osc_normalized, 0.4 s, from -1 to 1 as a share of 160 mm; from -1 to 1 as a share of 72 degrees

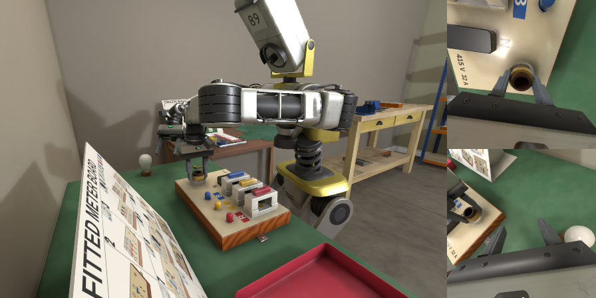R 456 -196 917, 32 65 -69, 89 -45 0, 66. L 358 -41 869, 0 1 -100, 99 14 0, 46. Base. Camera 462 669 1183, -26 -92 -29, -96 28 -2

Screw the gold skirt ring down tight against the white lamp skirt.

[0.000, 0.000, 0.000, 0.000, 0.000, 0.000, -0.20, 0.000, 0.000, 0.000, -0.004, 0.000, 0.013, -0.10, 0.000, 0.000, 0.000]
